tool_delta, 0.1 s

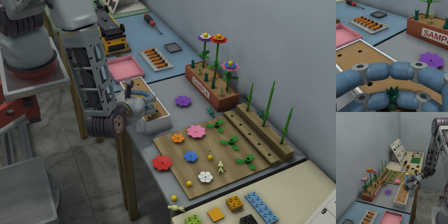R -78 650 851, 32 34 88, 94 -1 -34, 0, tips 18 -8 130, 18 5 130, -18 12 130, -18 -11 130. Base. Camera 734, 0 64 77, 100 0 0

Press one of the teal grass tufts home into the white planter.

R497500501500500500500t500501499i500498498m500496498r500503498 B500500500
